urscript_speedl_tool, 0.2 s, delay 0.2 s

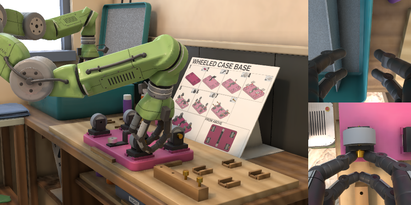R -16 316 1077, -18 94 30, 86 1 51, 8, tips 18 -11 146, 18 13 146, -18 4 143, -18 -6 143. L -269 248 1796, 0 100 0, 53 0 -85, 43, tips 18 30 146, 18 -29 146, -18 -29 146, -18 29 146. Base. Camera 404, 0 19 98, 100 0 0

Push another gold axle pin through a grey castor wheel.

speedl(in_tool([0.000, 0.000, 0.000, 0.00, 0.00, 0.00]), a=5) # right
rq_move(255) # right
set_thumb([0.000, -0.018, 0.010]) # right
set_index([0.000, 0.025, 0.015]) # right
set_middle([0.000, 0.018, 0.010]) # right
set_ring([0.000, -0.018, 0.010]) # right
speedl(in_tool([0.000, 0.000, 0.000, 0.00, 0.00, 0.00]), a=5) # left
rq_move(168) # left
set_thumb([0.000, 0.000, 0.000]) # left
set_index([0.000, 0.000, 0.000]) # left
set_middle([0.000, 0.000, 0.000]) # left
set_ring([0.000, 0.000, 0.000]) # left
set_base([0.000, 0.000, 0.00])
